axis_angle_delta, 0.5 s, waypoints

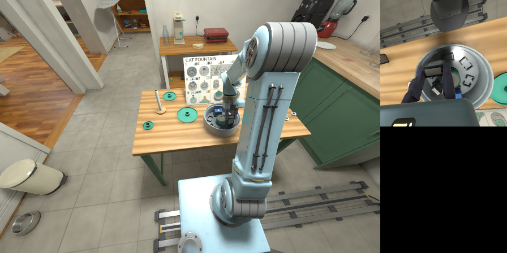R 428 -77 987, -43 0 -90, 1 100 -1, 35. Base. Camera 13 176 1490, 60 -7 -80, -12 -99 0

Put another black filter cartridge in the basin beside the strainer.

position: -0.2 2.0 -5.8; rotation: 0.09 -0.37 0.93 0.6; gripper: 2.6
